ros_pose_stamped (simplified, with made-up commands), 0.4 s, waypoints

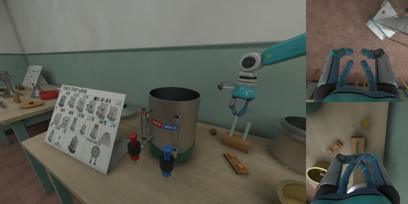R 361 -607 168, 0 1 -100, -41 -91 -1, 7, tips 0 -9 122, 10 0 122, 0 11 123, -10 0 122. L 354 354 332, 0 -1 -100, -10 -100 1, 30, tips 0 22 123, 22 0 123, 0 -22 123, -22 0 123. Base. Camera 156 -48 396, 80 -48 -35, -51 -86 0
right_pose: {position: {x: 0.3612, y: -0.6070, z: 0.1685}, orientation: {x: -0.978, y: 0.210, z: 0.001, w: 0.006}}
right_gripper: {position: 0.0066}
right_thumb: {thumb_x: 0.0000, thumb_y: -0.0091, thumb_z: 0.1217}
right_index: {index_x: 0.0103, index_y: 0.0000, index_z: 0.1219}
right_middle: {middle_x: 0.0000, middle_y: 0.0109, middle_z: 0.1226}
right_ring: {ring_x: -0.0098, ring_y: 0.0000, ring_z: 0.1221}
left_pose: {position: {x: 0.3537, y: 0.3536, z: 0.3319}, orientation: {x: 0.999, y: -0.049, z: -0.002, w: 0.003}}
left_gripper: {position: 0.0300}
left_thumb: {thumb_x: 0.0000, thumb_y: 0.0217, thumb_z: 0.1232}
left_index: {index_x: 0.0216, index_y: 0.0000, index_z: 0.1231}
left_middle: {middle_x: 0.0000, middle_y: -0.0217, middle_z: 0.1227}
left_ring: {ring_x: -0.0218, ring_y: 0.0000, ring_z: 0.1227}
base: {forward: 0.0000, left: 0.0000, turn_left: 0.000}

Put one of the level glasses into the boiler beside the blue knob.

right_pose: {position: {x: 0.3559, y: -0.5798, z: 0.2286}, orientation: {x: -0.978, y: 0.210, z: 0.001, w: 0.007}}
right_gripper: {position: 0.0003}
right_thumb: {thumb_x: 0.0000, thumb_y: 0.0168, thumb_z: 0.1004}
right_index: {index_x: -0.0246, index_y: 0.0000, index_z: 0.0891}
right_middle: {middle_x: 0.0000, middle_y: -0.0265, middle_z: 0.0870}
right_ring: {ring_x: 0.0251, ring_y: 0.0000, ring_z: 0.0892}
left_pose: {position: {x: 0.3537, y: 0.3538, z: 0.3318}, orientation: {x: 0.999, y: -0.049, z: -0.002, w: 0.003}}
left_gripper: {position: 0.0304}
left_thumb: {thumb_x: 0.0000, thumb_y: 0.0222, thumb_z: 0.1227}
left_index: {index_x: 0.0217, index_y: 0.0000, index_z: 0.1231}
left_ring: {ring_x: -0.0217, ring_y: 0.0000, ring_z: 0.1228}
